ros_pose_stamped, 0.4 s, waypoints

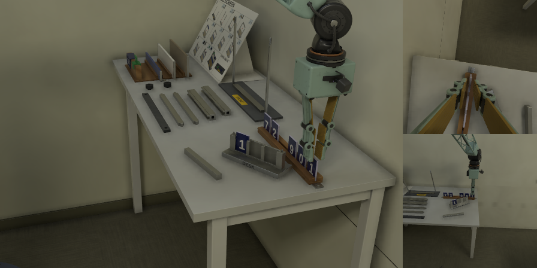R 989 -394 886, 0 0 -100, -100 0 0, 20. Camera 360 -1390 1485, 28 86 -44, 95 -31 0
pose: {position: {x: 0.9885, y: -0.3935, z: 0.8860}, orientation: {x: -0.707, y: 0.707, z: 0.002, w: 0.000}}
gripper: {position: 0.0200}

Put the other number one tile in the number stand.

pose: {position: {x: 0.9886, y: -0.3934, z: 0.8789}, orientation: {x: -0.709, y: 0.706, z: 0.000, w: -0.001}}
